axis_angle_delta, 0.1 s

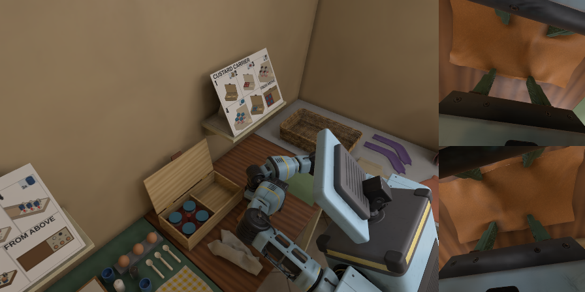R 582 -27 19, -5 -1 -100, -9 100 0, 64. L 484 -29 21, 6 0 -100, 10 -100 0, 65. Base. Camera 132 733 1141, 51 -57 -65, -74 -67 0

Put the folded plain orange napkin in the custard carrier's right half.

right position: -0.1 0.1 -0.1
left position: 0.0 0.0 -0.2
